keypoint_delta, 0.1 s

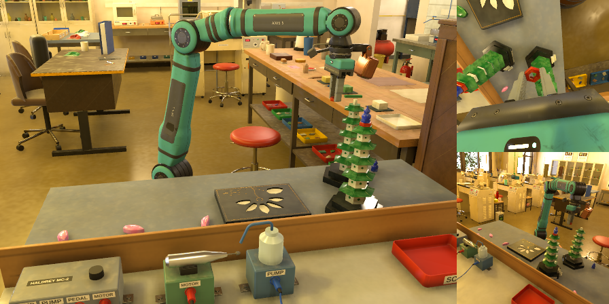R 336 311 1254, -1 100 0, -17 0 99, 28. Camera 619, 0 37 93, 100 0 0

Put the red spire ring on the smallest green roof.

R562489528499500511502500490
